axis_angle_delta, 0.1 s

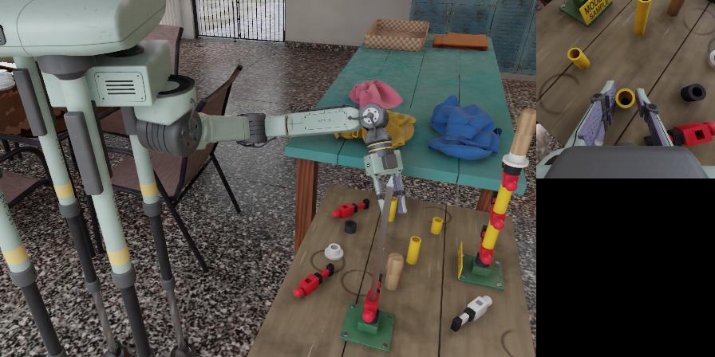R 768 43 39, 16 -59 -79, -96 -26 0, 32. Base. Camera 463 -884 697, -2 85 -52, 100 1 -2

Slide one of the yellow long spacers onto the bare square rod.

position: 0.1 -0.1 -0.2; rotation: -0.04 -0.22 0.97 0.1; gripper: 0.0
base: 0.0 0.0 0.0
